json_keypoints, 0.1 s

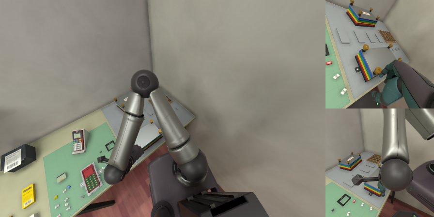R 220 239 961, 0 -1 -100, 84 -54 0, 26, tips 15 20 124, 13 77 126, 6 44 74, -10 40 66, -22 39 59. Base. Camera 11 133 1641, 58 -17 -80, -28 -96 0
{"arm": {"points": [220.3, 240.0, 1080.9, 201.1, 251.6, 960.8, 239.7, 226.7, 961.0], "thumb": [14.9, 19.6, 124.3], "index": [13.2, 77.2, 125.7], "middle": [6.5, 43.8, 74.3], "ring": [-10.0, 39.8, 65.7], "little": [-21.6, 39.3, 59.5]}, "base": [0.0, 0.0, 0.000]}

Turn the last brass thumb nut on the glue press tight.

{"arm": {"points": [243.0, 257.1, 1080.3, 224.9, 269.0, 960.2, 261.7, 245.6, 960.3], "thumb": [15.0, 19.7, 124.3], "index": [15.1, 71.9, 124.9], "middle": [6.4, 43.8, 74.4], "ring": [-10.0, 39.7, 65.7], "little": [-21.4, 39.4, 59.5]}}
